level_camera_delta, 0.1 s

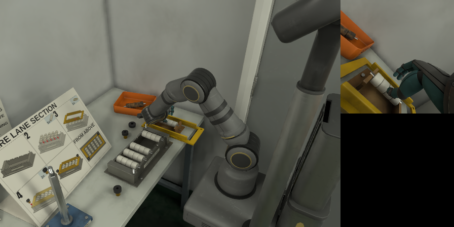R 11 765 1045, 19 91 36, 42 -41 81, 31, tips 13 19 104, 20 62 105, 5 63 104. Base. Camera 1582, 2 58 82, 100 -3 0

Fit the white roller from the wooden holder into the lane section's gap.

R501520501500499500497t499497501i500501501m500500501
